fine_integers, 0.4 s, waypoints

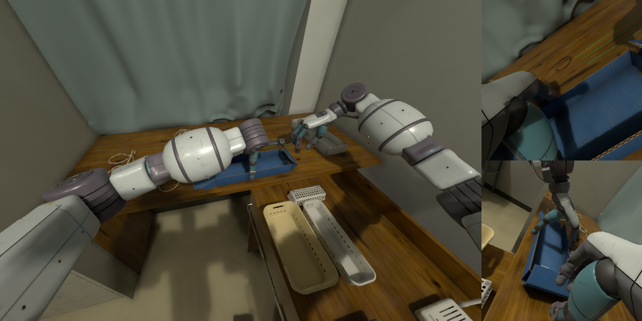R 777 -378 202, 2 18 -98, 11 98 18, 28, tips 21 34 153, 30 82 155, 6 82 154. L 757 -123 132, 0 0 -100, -100 -8 0, 119, tips 21 13 151, 30 -131 153, 6 -127 154. Base. Head -9 40. Camera 229 -13 610, 76 -11 -64, -15 -99 0
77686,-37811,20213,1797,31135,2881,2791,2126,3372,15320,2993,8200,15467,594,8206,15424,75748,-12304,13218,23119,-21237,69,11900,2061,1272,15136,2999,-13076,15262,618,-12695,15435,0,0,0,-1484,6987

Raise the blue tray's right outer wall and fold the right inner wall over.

77711,-37781,20127,1774,31146,2838,2793,2145,3324,15318,2990,8207,15465,597,8214,15421,75760,-12282,13009,23096,-21247,27,10824,2250,-2753,15612,2910,-10155,15867,617,-11602,15556,2,2,-3,-1482,6986
